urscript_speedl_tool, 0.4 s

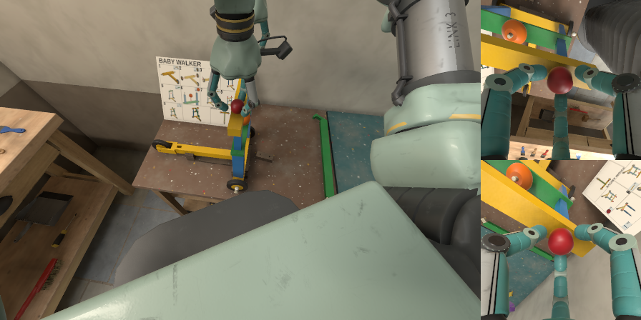R 23 296 537, 0 100 0, 4 0 100, 39, tips 0 -28 147, 24 13 147, -24 13 147. L -8 296 328, 0 100 0, 62 0 -79, 40, tips 0 28 147, 24 -14 147, -24 -14 147. Base. Camera 742, 0 86 51, 100 0 0

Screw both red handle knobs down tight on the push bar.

speedl(in_tool([0.000, 0.000, 0.004, 0.00, 0.00, 0.00]), a=5) # right
rq_move(185) # right
set_thumb([0.000, 0.000, 0.000]) # right
set_index([0.000, 0.000, 0.000]) # right
set_middle([0.000, 0.000, 0.000]) # right
speedl(in_tool([0.002, -0.001, 0.003, 0.00, 0.00, 0.00]), a=5) # left
rq_move(184) # left
set_thumb([0.000, 0.000, 0.000]) # left
set_index([0.000, 0.000, 0.000]) # left
set_middle([0.000, 0.000, 0.000]) # left
set_base([0.000, 0.000, 0.000])
